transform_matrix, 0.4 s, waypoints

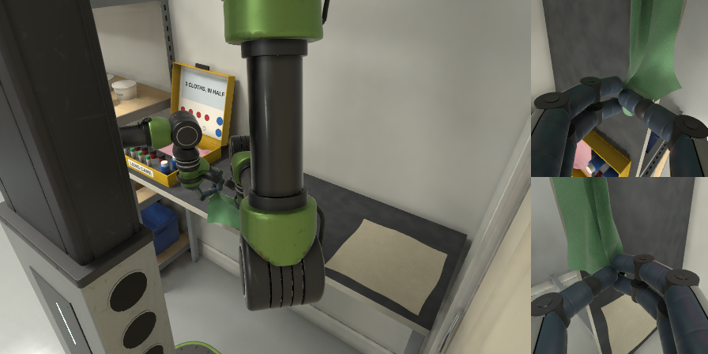R 319 -69 129, 64 0 -77, 77 0 64, 0, tips 0 -10 143, 12 2 144, -12 0 145. L 317 123 127, 64 0 -77, -77 0 -64, 0, tips 0 8 143, 12 -6 144, -12 -4 145. Base. Camera -290 -486 718, 68 49 -54, 59 -81 2
right matrix: 0.004 0.771 0.637 0.319 1.000 -0.003 -0.003 -0.069 0.000 0.637 -0.771 0.129; gripper: 0.000; thumb: 0.000 -0.010 0.143; index: 0.012 0.002 0.144; middle: -0.012 0.000 0.145
left matrix: -0.001 -0.771 0.637 0.317 -1.000 0.002 0.001 0.123 -0.002 -0.637 -0.771 0.127; gripper: 0.000; thumb: 0.000 0.008 0.143; index: 0.012 -0.006 0.144; middle: -0.012 -0.004 0.145
base: 0.000 0.000 0.000

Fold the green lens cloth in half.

right matrix: 0.003 0.770 0.639 0.316 1.000 -0.003 -0.001 -0.069 0.001 0.639 -0.770 0.130; thumb: 0.000 -0.001 0.139; index: 0.012 -0.004 0.141; middle: -0.012 -0.009 0.141
left matrix: -0.001 -0.768 0.641 0.313 -1.000 -0.001 -0.002 0.122 0.002 -0.641 -0.767 0.128; thumb: 0.000 -0.001 0.139; index: 0.012 0.000 0.141; middle: -0.012 0.005 0.141
